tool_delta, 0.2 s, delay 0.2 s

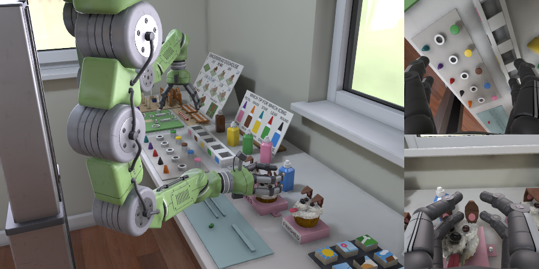R 203 541 1003, 93 11 35, 35 0 -94, 26, tips 19 -21 147, 18 21 146, -18 21 147, -18 -21 147. L -99 472 1495, 0 100 0, 99 0 -16, 126, tips 18 74 147, 18 -74 147, -18 -74 147, -18 74 147. Base. Camera 639, -1 37 93, 100 2 0

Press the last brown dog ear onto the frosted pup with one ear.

R518500478500488500503t500498500i500502500m500502500r500498500 L500500500 B500500500
